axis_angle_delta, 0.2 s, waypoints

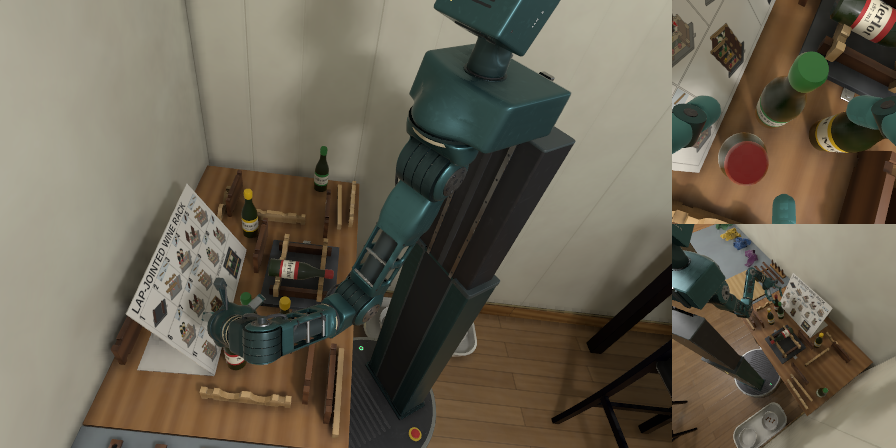R 440 -88 180, -29 -53 -80, -81 58 -9, 95, tips 0 -56 153, 48 28 153, -48 28 153. Base. Camera 568 420 1026, -40 -58 -71, -87 49 10

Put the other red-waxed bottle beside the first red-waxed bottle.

position: 1.7 2.3 -1.3; rotation: -0.72 0.41 0.56 14.4; gripper: 9.5; thumb: 0.0 0.0 0.0; index: 0.1 0.0 -0.1; middle: 0.0 0.0 0.0
base: 0.0 0.0 0.0
